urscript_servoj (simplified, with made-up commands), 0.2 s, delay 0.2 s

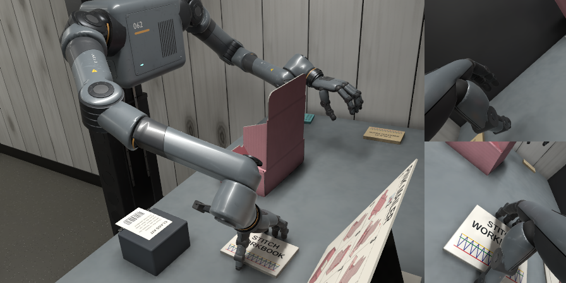R joints 52 45 -61 52 116 -68 -87, 605 -261 10, -4 2 -100, 4 100 2, 96, tips 17 -21 117, 30 113 119, 6 115 120, -19 115 116. L joints 0 52 -22 109 9 -25 41, 610 284 144, 48 -11 -87, -85 19 -50, 62, tips 17 -8 123, 27 -86 125, 6 -86 124, -16 -86 121. Torso joints 692. Base. Camera 981 -874 627, -55 71 -43, 81 58 -8
right: servoj([0.9154, 0.7902, -1.0619, 0.9041, 2.0329, -1.1822, -1.5264])
right: rq_move(0)
right: set_thumb([0.017, -0.021, 0.117])
right: set_index([0.030, 0.113, 0.119])
right: set_middle([0.006, 0.115, 0.120])
right: set_ring([-0.019, 0.115, 0.116])
left: servoj([0.0023, 0.9006, -0.3825, 1.9073, 0.1629, -0.4337, 0.7220])
left: rq_move(90)
left: set_thumb([0.017, -0.008, 0.123])
left: set_index([0.027, -0.086, 0.125])
left: set_middle([0.006, -0.086, 0.124])
left: set_ring([-0.016, -0.086, 0.121])
set_torso([0.692])
set_base([0.000, 0.000, 0.0000])

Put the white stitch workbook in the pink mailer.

right: servoj([0.9209, 0.7963, -1.0605, 0.9156, 2.0310, -1.1850, -1.5140])
right: set_thumb([0.017, -0.014, 0.121])
right: set_index([0.029, 0.107, 0.123])
right: set_middle([0.006, 0.108, 0.124])
right: set_ring([-0.018, 0.107, 0.120])
left: set_thumb([0.017, -0.008, 0.124])
left: set_index([0.027, -0.086, 0.124])
left: set_middle([0.006, -0.086, 0.125])
set_base([0.000, 0.000, 0.0003])
